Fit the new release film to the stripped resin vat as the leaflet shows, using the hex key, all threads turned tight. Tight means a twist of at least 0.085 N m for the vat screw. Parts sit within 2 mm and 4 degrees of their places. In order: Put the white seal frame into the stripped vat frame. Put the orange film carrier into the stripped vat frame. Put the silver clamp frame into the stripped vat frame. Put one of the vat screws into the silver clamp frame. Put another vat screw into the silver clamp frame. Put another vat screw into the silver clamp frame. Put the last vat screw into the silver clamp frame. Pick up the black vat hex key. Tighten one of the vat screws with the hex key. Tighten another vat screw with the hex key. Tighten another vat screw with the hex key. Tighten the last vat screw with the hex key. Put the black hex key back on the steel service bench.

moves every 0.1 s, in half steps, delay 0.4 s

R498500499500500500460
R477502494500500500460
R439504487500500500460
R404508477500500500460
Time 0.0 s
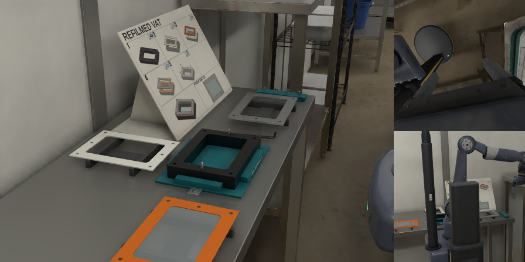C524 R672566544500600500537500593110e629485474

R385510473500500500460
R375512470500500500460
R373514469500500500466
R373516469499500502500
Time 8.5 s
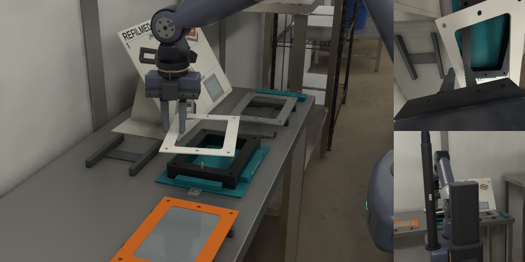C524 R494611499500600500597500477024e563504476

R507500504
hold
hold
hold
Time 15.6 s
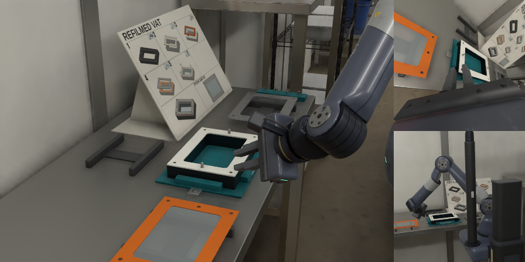C524 R522609449436552557487419558016e597513455

R494534403519464494500
R491536444508480496500
R489534484
R491524503498500499500
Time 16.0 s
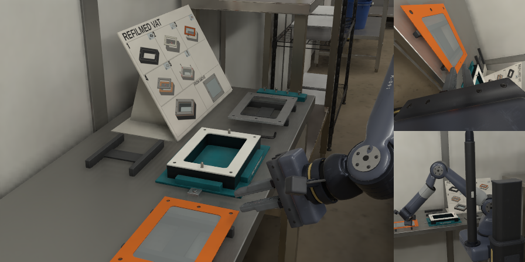C524 R521615422420547538460412524016e600521444

R494514504
R497506503500500500500
hold
hold
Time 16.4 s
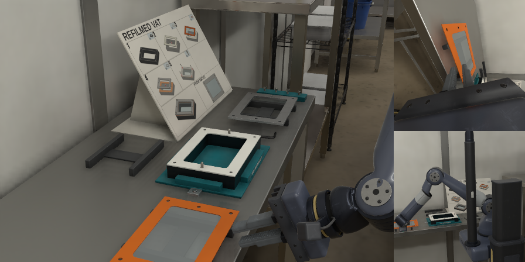C524 R519622414418547532456412517016e599528440

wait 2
R491506508
R481512513
R477514513
R479514514500498500500
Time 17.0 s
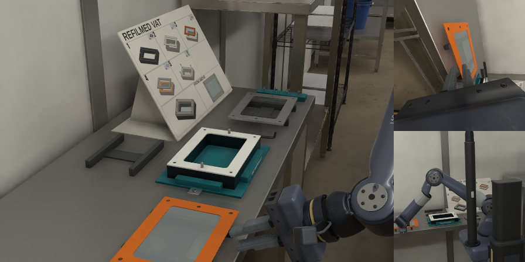C524 R519623414418547532456412517016e598529439

R482512511
R485508508
R485506508
R484508510
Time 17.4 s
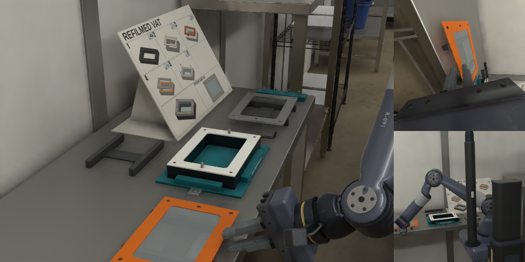C524 R515625417418547532456412517016e595531440

hold
R497500501
hold
hold
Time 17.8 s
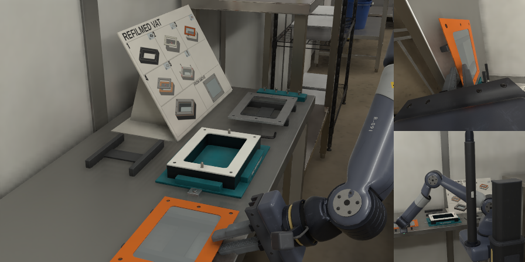C524 R510628419418547532456412517016e592533441

R502498501500500500484
hold
hold
hold
R501500503
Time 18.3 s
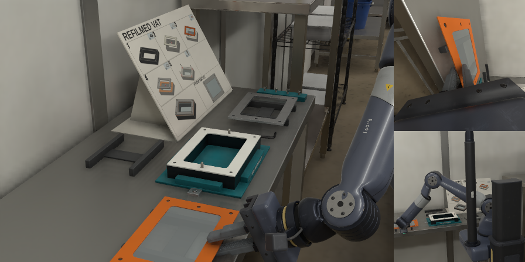C524 R510628419418547532456412517016e592533441

R501490503501500504500
R501476503503500509500
R502470501505500512500
R504468501505500512500
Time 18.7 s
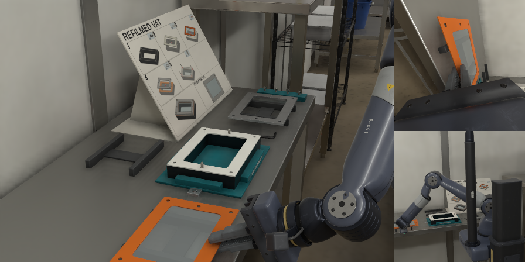C524 R510628419417546532457411516008e592533441

R506468502505500512500
R506468502504500514500
R504470501505500516500
R501468503508500521500
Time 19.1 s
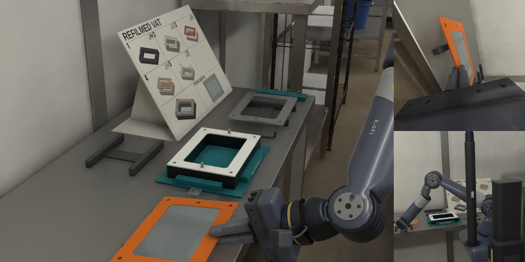C524 R510622418413536534466407513004e594533440

R501470503509500524500
R502470507507500523500
R508472532504502514500
R515476564
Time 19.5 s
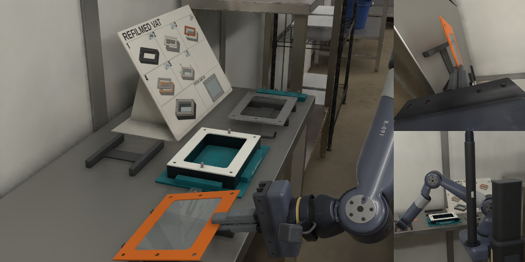C524 R510615418409524535478403508002e595533439

R519478584
R523482592
R525488597
R523492596
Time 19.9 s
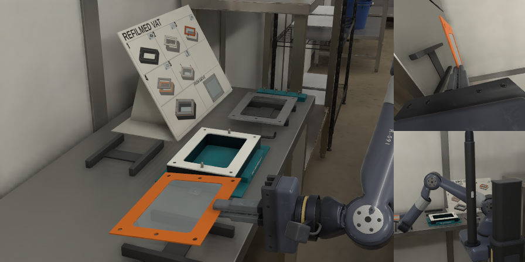C524 R512610423407510536490401504002e595531440

R523496596
R525498598
R525500597
R523500596
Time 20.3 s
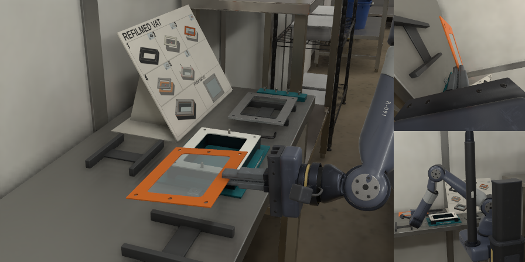C524 R517606443407511536490401504002e594521449

R523504596
R523508596
R523514596
R523520590
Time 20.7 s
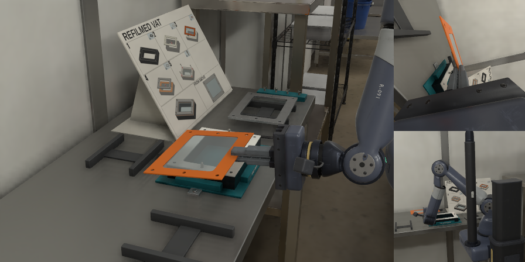C524 R522606464407511536490401504002e591517457

R518520567
R510518539
R507514523
R505508516
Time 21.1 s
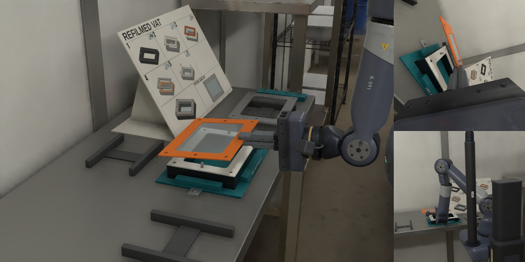C524 R527609484407511536490401504002e583518466

hold
hold
hold
R501510503
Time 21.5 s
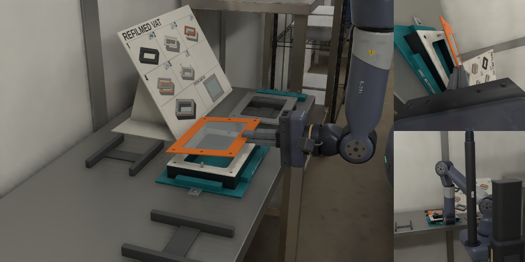C524 R529612492407511536490401504002e578521468

R501520504
R501522504500498500500
R501518503
R502514501
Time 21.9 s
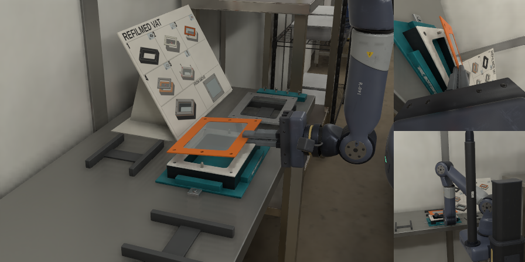C524 R529613493408511536490401504002e578522468

R502512501
hold
hold
hold
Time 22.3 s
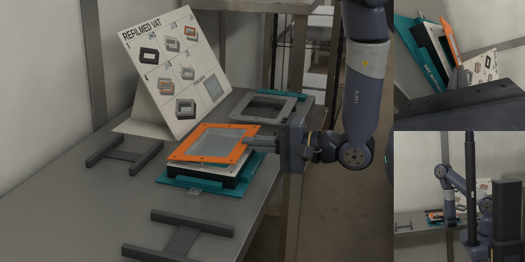C524 R529618493407511536490401504002e575527467

R501498503501500498510
R501498503501500498508
hold
R500500500
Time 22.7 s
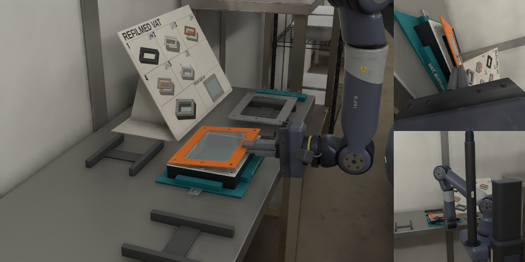C524 R529619493407511536490401504002e574528467

R505500497
R514500496
R520498496
R523498493
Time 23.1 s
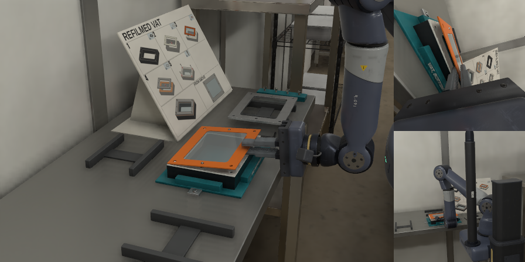C524 R529619493407512536489401504009e574527467

R531494489
R537490489
R530490491
R514496496
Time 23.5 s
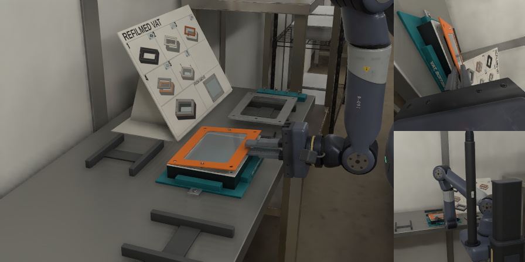C524 R532619492407512536489401504009e576528464

hold
hold
hold
hold
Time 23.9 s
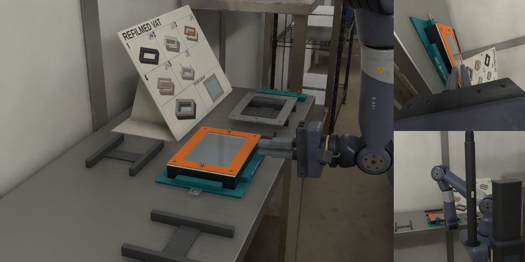C524 R538617490407512536489401504009e579527460

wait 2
R500480532485516506531
R500458565469536511500
R501448589456552517500
R504448598448562519500
R504458596445566520500
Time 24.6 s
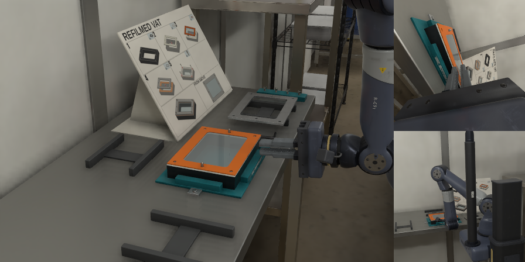C524 R538615494410512543492401512013e580525461

R507468595443568521500
R506480590443568521500
R508486587443568521500
R507490582443570521500
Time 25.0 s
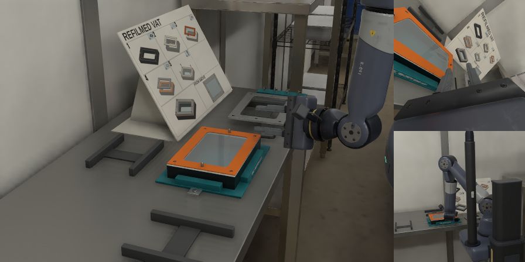C524 R538606512431521569516411542040e587509475

R506492578443568521500
R505496575443566521500
R506498573443566521500
R504498573443566519500
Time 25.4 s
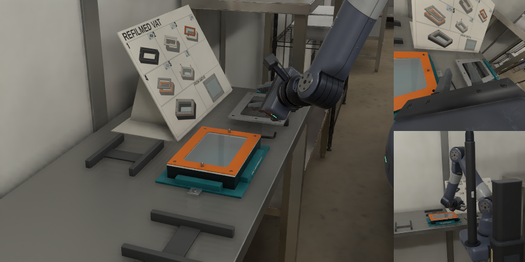C524 R539602533471550582561444556040e594498491

R502500572443568521500
R500504571443566521500
R498508577443566521500
R495516580443566521500
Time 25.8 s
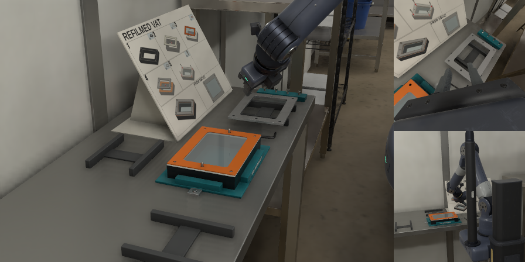C524 R540602549498579561591477533040e600494506

R490526581445564520500
R490540577455552517500
R491550566468538513500
R496546539483522507500
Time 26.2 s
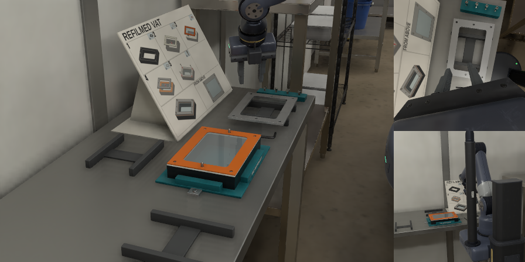C524 R539605566505598521599498488040e599496522

R500538513
R502526501
R502516501
hold
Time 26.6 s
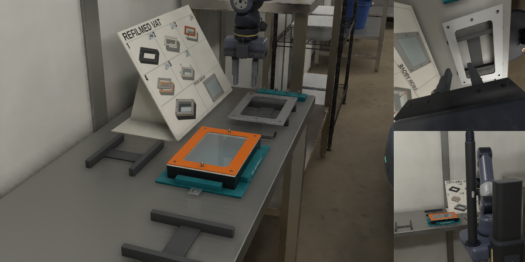C524 R537615578500600499593500464040e594505538

hold
hold
hold
hold
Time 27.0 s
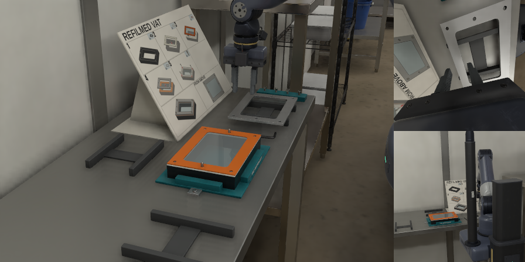C524 R537618578500600500593500464040e593507540

R503498497
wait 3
R498522499
R496542499
R499544497
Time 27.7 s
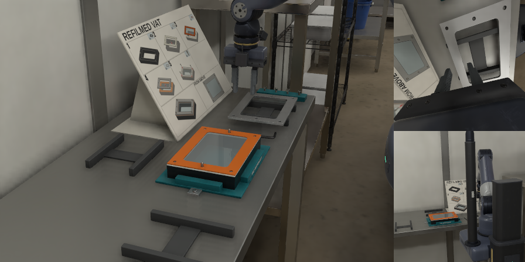C524 R537618578500600500593500464040e593507539

R501532498
R502516501
R502504501
hold
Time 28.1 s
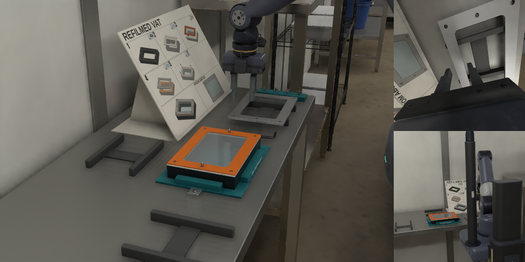C524 R536626577500600500593500464040e590510541

hold
R503498499500500500460
hold
hold
hold
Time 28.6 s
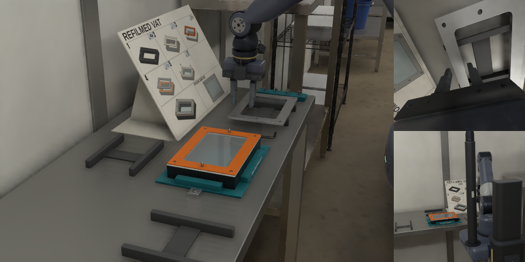C524 R536627578500600500593500464040e589511542

hold
hold
R502486501
R502460501
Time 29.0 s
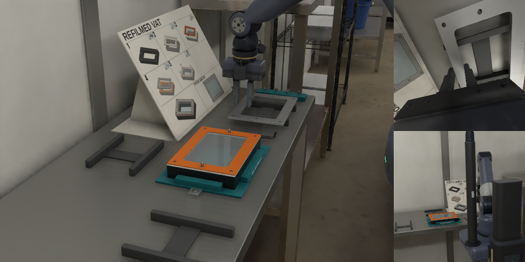C524 R537627577500600500593500464025e589511541

R495438484
R481428454
R466436424
R454454401
R449470391
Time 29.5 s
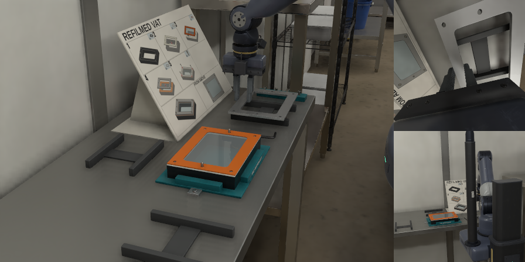C524 R536620576499600500593501464025e592508539

R448478388
R447482386
R447486386
R447490384
